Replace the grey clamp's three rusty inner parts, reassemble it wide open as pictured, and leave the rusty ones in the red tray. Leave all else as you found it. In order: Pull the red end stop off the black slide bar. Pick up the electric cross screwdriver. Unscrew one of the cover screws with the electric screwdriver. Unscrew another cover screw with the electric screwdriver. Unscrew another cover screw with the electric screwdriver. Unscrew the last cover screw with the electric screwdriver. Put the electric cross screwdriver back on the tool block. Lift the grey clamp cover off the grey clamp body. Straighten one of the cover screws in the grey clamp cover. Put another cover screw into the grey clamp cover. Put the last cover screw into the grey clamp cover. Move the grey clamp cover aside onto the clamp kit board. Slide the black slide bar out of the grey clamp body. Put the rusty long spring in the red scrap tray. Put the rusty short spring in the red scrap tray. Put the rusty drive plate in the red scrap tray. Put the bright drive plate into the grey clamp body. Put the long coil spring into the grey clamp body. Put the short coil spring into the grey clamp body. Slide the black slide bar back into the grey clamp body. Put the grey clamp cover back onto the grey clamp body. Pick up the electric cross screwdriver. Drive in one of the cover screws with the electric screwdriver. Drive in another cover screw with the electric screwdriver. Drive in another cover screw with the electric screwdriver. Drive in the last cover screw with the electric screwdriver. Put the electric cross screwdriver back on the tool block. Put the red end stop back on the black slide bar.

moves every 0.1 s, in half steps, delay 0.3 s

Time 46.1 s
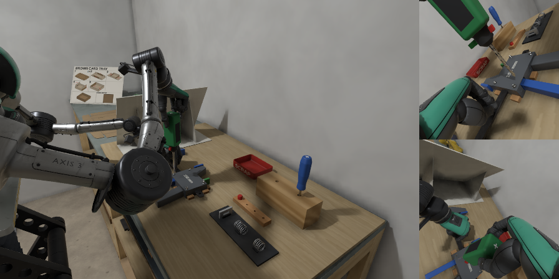C524 R471566435502600499540500592035t516520624i523571626m506570625r490543556l478542551e470561339 L467618454526596498404527509000t515452622i524449626m505452624r490457556l478458551e347580455

hold
R500498500
R501502502503498501500
R502506504503496501500
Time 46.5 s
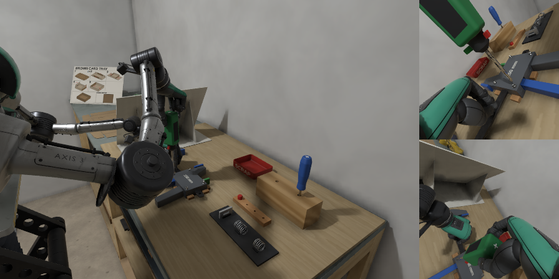C524 R470566436502600499540500592035t516520624i523571626m506570625r490543556l478542551e471558341 L467618454526596498404526509000t515452622i524449626m505452624r490457556l478458551e347580455

R501508502
R500506500
R500508500
R500512500
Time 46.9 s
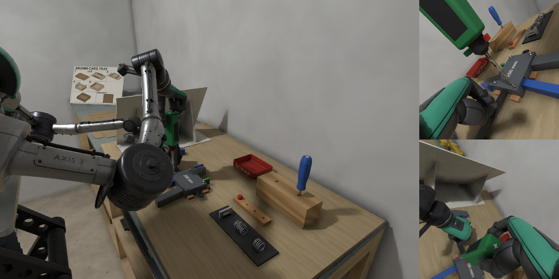C524 R470567437501600500539499592035t516520624i523571626m506570625r490543556l478542551e470559340 L467618454526596498404526509000t515452622i524449626m505452624r490457556l478458551e347580455

R500516500
R500518500
R499518503
hold
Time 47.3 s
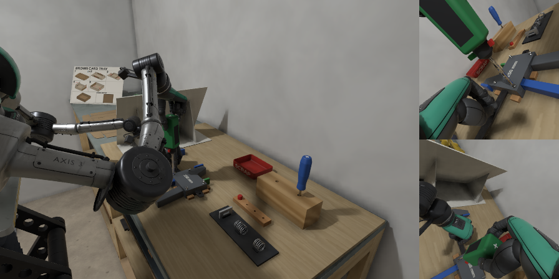C524 R470570437501600501539499592035t516520624i523571626m506570625r490543556l478542551e470560340 L467618454526596498404526509000t515452622i524449626m505452624r490457556l478458551e347580455

R498516501
R499518498
R502518495
R506518495
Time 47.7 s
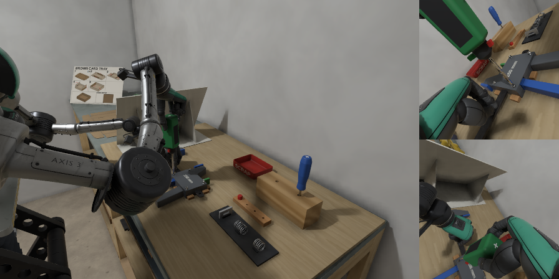C524 R470570437502600501539498592035t516520624i523571626m506570625r490543556l478542551e470561340 L467618454526596498404527509000t515452622i524449626m505452624r490457556l478458551e347580455

R508518499
R508518503
R504518505
R502518505
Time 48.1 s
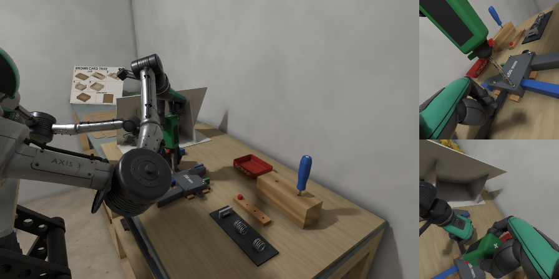C524 R470570436502600502539498592035t516520624i523571626m506570625r490543556l478542551e470561339 L467618454526596498404527509000t515452622i524449626m505452624r490457556l478458551e347580455

R498518505
R496520502
R499520498
R503520497
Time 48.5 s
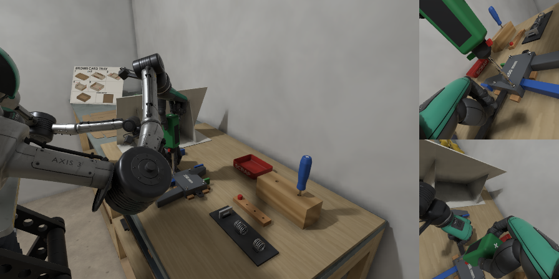C524 R470569437502600501539498592035t516520624i523571626m506570625r490543556l478542551e470560340 L467618454526596498404527509000t515452622i524449626m505452624r490457556l478458551e347580455

R505520498
hold
hold
hold
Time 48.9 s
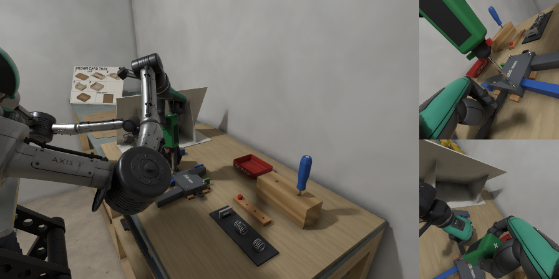C524 R470569437502600501539498592035t516520624i523571626m506570625r490543556l478542551e470560340 L467618454526596498404527509000t515452622i524449626m505452624r490457556l478458551e347580455

hold
hold
hold
hold
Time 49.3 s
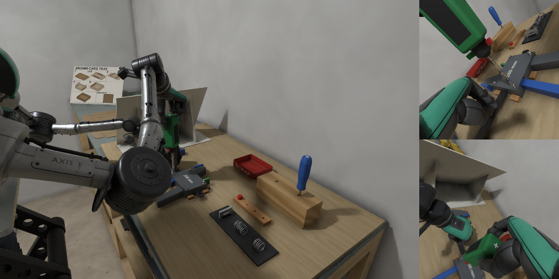C524 R470569437502600501539498592035t516520624i523571626m506570625r490543556l478542551e470560340 L467618454526596498404527509000t515452622i524449626m505452624r490457556l478458551e347580455

hold
hold
hold
hold
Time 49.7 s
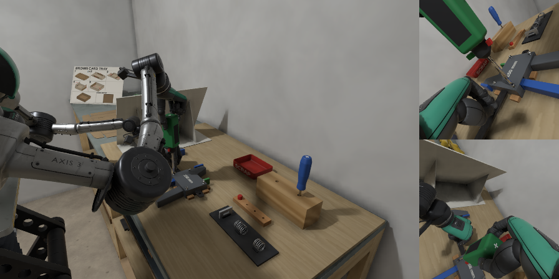C524 R470569437502600501539498592035t516520624i523571626m506570625r490543556l478542551e470560340 L467618454526596498404527509000t515452622i524449626m505452624r490457556l478458551e347580455

hold
hold
hold
R502518499
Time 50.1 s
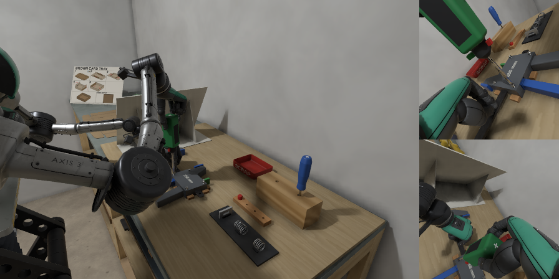C524 R470569437502600501539498592035t516520624i523571626m506570625r490543556l478542551e470560340 L467618454526596498404527509000t515452622i524449626m505452624r490457556l478458551e347580455

R502504499
R503490501
R512476508
R524468515
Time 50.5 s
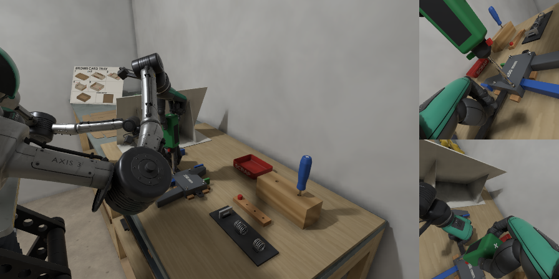C524 R470569437502600501539498592035t516520624i523571626m506570625r490543556l478542551e470560340 L467618454526596498404527509000t515452622i524449626m505452624r490457556l478458551e347580455

R542482525
R552498534
R550504534
R541504528
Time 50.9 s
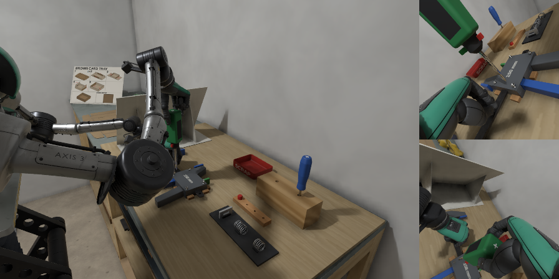C524 R474565439501600500539499592035t516520624i523571626m506570625r490543556l478542551e471558342 L467618454526596498404526509000t515452622i524449626m505452624r490457556l478458551e347580455

R524502515
hold
hold
hold
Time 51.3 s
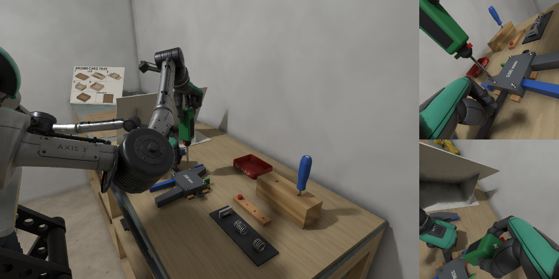C524 R483566445501600500539500592035t516520624i523571626m506570625r490543556l478542551e470554346 L467618454526596498404526509000t515452622i524449626m505452624r490457556l478458551e347580455

R500502500
R500508500
R500514500
R500516500498500501500
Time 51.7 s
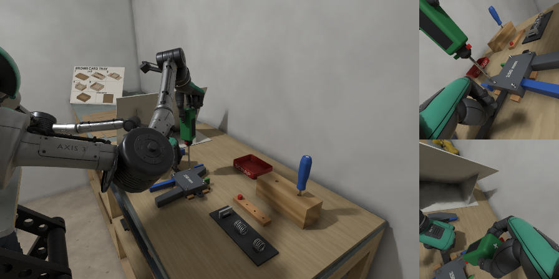C524 R484566445501600501539499592035t516520624i523571626m506570625r490543556l478542551e470554346 L467618454526596498404526509000t515452622i524449626m505452624r490457556l478458551e347580455

R500520500
R500522500
R498518501
R499518503
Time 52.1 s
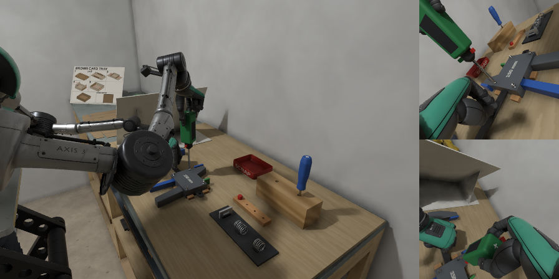C524 R484569445501600500539500592035t516520624i523571626m506570625r490543556l478542551e470555346 L467618454526596498404526509000t515452622i524449626m505452624r490457556l478458551e347580455

R500518500
R501518497
R504518494
R506518495
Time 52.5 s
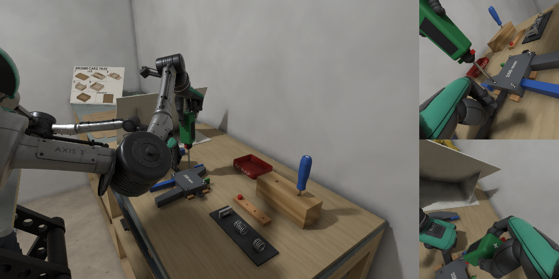C524 R483570446501600501539499592035t516520624i523571626m506570625r490543556l478542551e470556346 L467618454526596498404527509000t515452622i524449626m505452624r490457556l478458551e347580455

R507518497
R507518501
R506518504
R502520505
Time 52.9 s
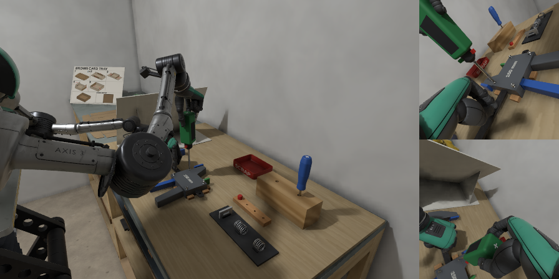C524 R483569445501600501539499592035t516520624i523571626m506570625r490543556l478542551e470556345 L467618454526596498404527509000t515452622i524449626m505452624r490457556l478458551e347580455

R500520504
R496520502
R499520498
R503520497
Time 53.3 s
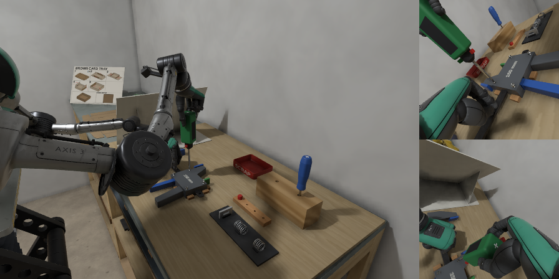C524 R484569446501600501539499592035t516520624i523571626m506570625r490543556l478542551e470555346 L467618454526596498404527509000t515452622i524449626m505452624r490457556l478458551e347580455

R506520495
hold
R504522498
hold
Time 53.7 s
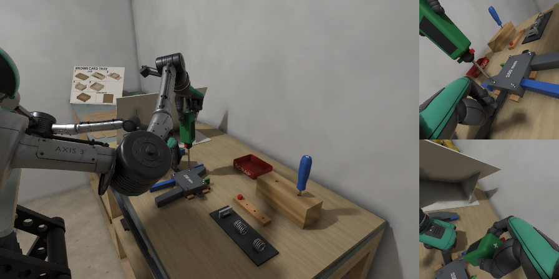C524 R483569446501600501539499592035t516520624i523571626m506570625r490543556l478542551e470555346 L467618454526596498404527509000t515452622i524449626m505452624r490457556l478458551e347580455

hold
hold
hold
hold
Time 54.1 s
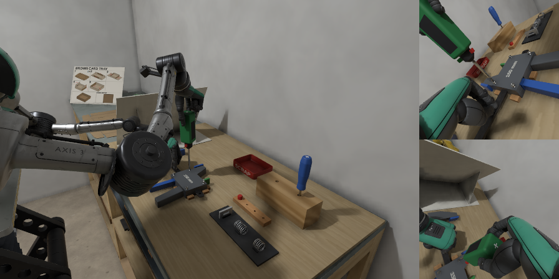C524 R483569445501600501539499592035t516520624i523571626m506570625r490543556l478542551e470556346 L467618454526596498404527509000t515452622i524449626m505452624r490457556l478458551e347580455

hold
hold
hold
hold
